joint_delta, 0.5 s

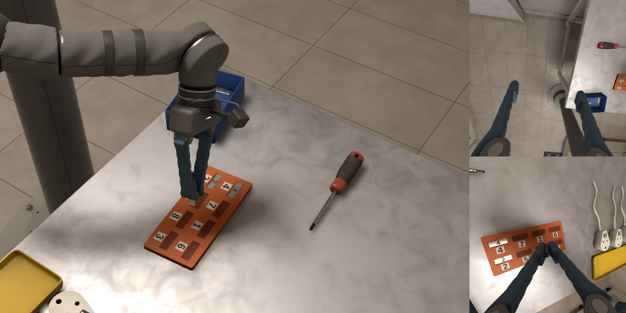R joints 83 2 -97 64 99 -111 80, 654 -31 890, 29 -34 -89, 29 -86 42, 2. L joints 127 -4 123 79 21 88 110, 540 501 1102, 0 0 -100, 21 -98 0, 124. Camera 1371 -518 1886, -53 44 -73, 65 76 -2

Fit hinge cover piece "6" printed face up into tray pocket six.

R455505483407372595411498
